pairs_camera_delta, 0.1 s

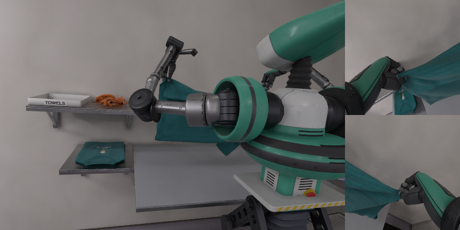R 566 -163 1143, -14 89 44, -19 -46 87, 0, tips 16 47 122, 20 60 126, 4 58 125, -13 53 122, -27 55 109. L -22 -186 1006, -14 88 45, 18 47 -86, 0, tips 17 -46 121, 22 -62 125, 3 -60 124, -12 -56 122, -28 -58 109. Base. Camera 1354, 9 -98 -19

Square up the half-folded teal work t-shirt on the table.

R: position x=+7 y=+3 z=-13 rotation rx=+0.0 ry=-0.5 rz=-0.1 thumb thumb_x=+3 thumb_y=+24 thumb_z=-13 index index_x=+0 index_y=-18 index_z=-8 middle middle_x=+0 middle_y=-8 middle_z=-3 ring ring_x=+0 ring_y=+1 ring_z=+0 little little_x=+0 little_y=+0 little_z=+0 | L: position x=+1 y=+1 z=-16 rotation rx=+0.5 ry=+0.1 rz=+0.0 thumb thumb_x=+2 thumb_y=-23 thumb_z=-13 index index_x=-1 index_y=+17 index_z=-7 middle middle_x=+1 middle_y=+6 middle_z=-2 ring ring_x=+0 ring_y=+0 ring_z=+0 little little_x=+0 little_y=+0 little_z=+0
